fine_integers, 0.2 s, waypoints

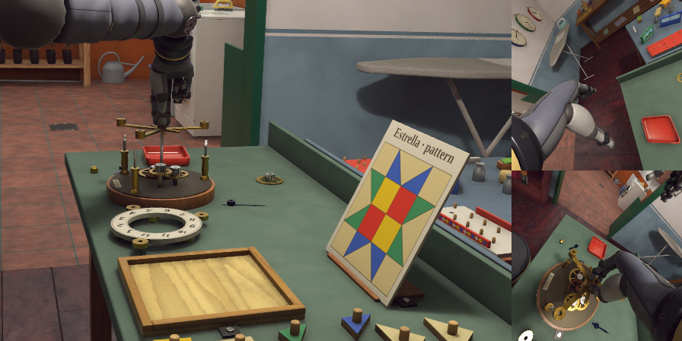R 461 -309 944, 0 0 -100, 43 90 0, 7, tips 15 36 124, 24 57 125, 6 58 125, -10 43 56, -22 42 51. L 631 -25 1109, 0 0 -100, -100 0 0, 96, tips 15 12 123, 21 -106 124, 4 -106 125, -13 -107 122, -28 -104 102. Base. Camera -137 -1465 1230, 55 79 -28, 83 -56 5
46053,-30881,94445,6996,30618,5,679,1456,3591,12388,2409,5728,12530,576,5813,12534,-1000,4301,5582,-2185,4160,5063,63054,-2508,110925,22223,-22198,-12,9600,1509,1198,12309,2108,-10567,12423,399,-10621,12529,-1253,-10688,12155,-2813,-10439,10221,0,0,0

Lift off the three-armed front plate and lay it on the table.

46478,-30785,95024,7530,30494,7,0,1712,5252,11779,2180,4714,12156,553,4905,12128,-1006,4359,5552,-2152,4175,5036,63038,-2501,110935,22223,-22198,-6,9600,1509,1197,12309,2108,-10567,12423,399,-10621,12529,-1252,-10688,12155,-2813,-10439,10221,7,0,2
